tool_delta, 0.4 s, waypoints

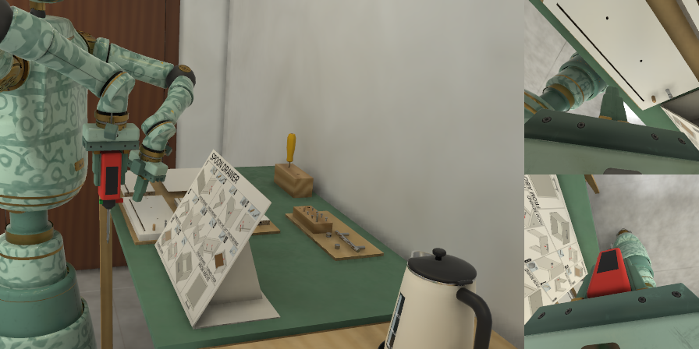R -307 393 1226, -5 100 5, -89 -2 -45, 42. L -312 547 1558, -27 96 3, 78 24 -58, 0. Base. Camera 644, 2 28 96, 100 -7 0

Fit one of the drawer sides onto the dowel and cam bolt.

R500500499500500500490 L545502497518498549501 B500500500
